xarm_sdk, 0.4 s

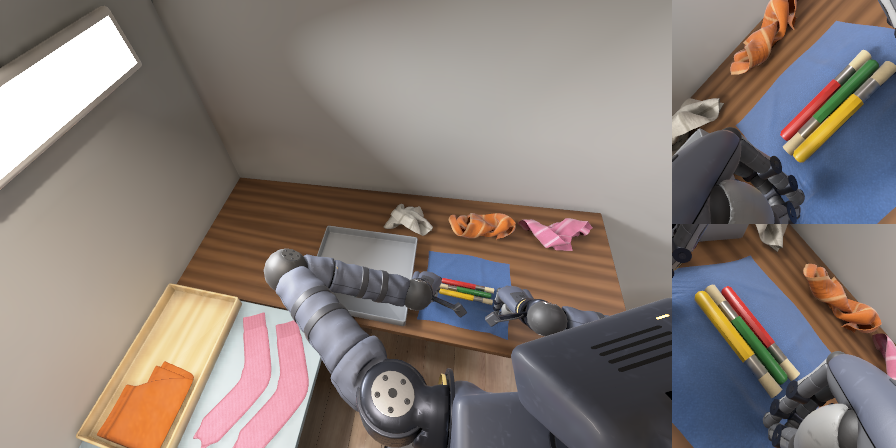R 409 -37 37, -3 -1 -100, 97 23 -3, 0, tips 16 45 123, 25 51 126, 5 49 124, -10 41 61, -22 40 56. L 422 158 36, -4 1 -100, -96 28 4, 0, tips 15 -43 124, 24 -51 125, 5 -50 124, -10 -41 61, -22 -40 55. Base. Camera -27 213 972, 58 24 -78, 21 -97 -14
right.set_servo_cartesian([408.9, -37.0, 37.1, -178.1, 0.3, 103.5])
right.set_gripper_position(0)
right.move_thumb(15.6, 44.7, 123.1)
right.move_index(24.5, 51.5, 125.7)
right.move_middle(4.7, 49.2, 124.1)
right.move_ring(-9.6, 41.0, 61.4)
right.move_little(-21.6, 40.3, 55.7)
left.set_servo_cartesian([422.2, 158.2, 36.0, 177.9, 0.1, -106.4])
left.set_gripper_position(0)
left.move_thumb(15.4, -43.2, 123.6)
left.move_index(24.1, -50.9, 125.3)
left.move_middle(5.1, -49.5, 124.4)
left.move_ring(-9.7, -40.9, 60.9)
left.move_little(-21.7, -39.5, 55.3)
base.move(0.0, 0.0, 0.0)

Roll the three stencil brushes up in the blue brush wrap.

right.set_servo_cartesian([405.0, -37.9, 34.3, -178.4, 0.3, 103.5])
right.set_gripper_position(110)
right.move_thumb(15.7, 31.9, 123.6)
right.move_index(24.8, 61.8, 126.2)
right.move_middle(5.2, 61.4, 126.2)
right.move_ring(-9.6, 39.4, 64.5)
right.move_little(-20.6, 39.3, 58.6)
left.set_servo_cartesian([418.3, 159.0, 33.0, 178.5, -0.1, -106.4])
left.set_gripper_position(105)
left.move_thumb(15.4, -32.4, 123.7)
left.move_index(24.8, -60.5, 125.4)
left.move_middle(5.6, -60.9, 125.3)
left.move_ring(-9.8, -39.9, 65.1)
left.move_little(-20.7, -39.5, 59.3)
